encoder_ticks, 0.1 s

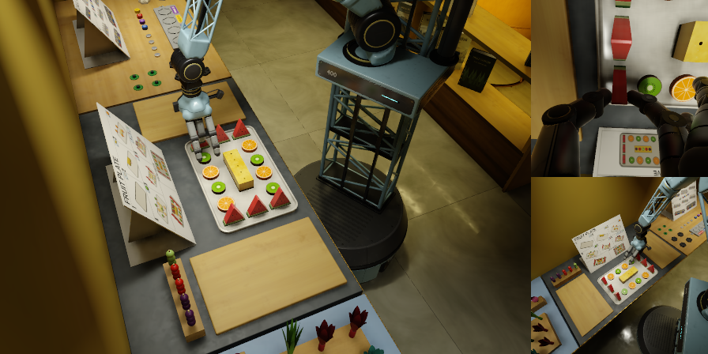R joints 47 41 10 118 -17 22 -85, 502 -358 75, 0 0 -100, 49 87 0, 20, tips 0 -23 176, 30 108 169, 0 20 179, -30 108 169. Torso joints 576. Base. Camera 1249 510 1129, -52 -41 -75, -61 79 0
2585,2519,2159,3385,1859,2303,1078,20,0,-23,176,30,108,169,0,20,179,-30,108,169,576,0,0,2048

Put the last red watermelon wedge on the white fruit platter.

2586,2515,2161,3386,1860,2307,1078,21,0,-23,176,30,109,169,0,21,179,-30,109,169,576,0,0,2048
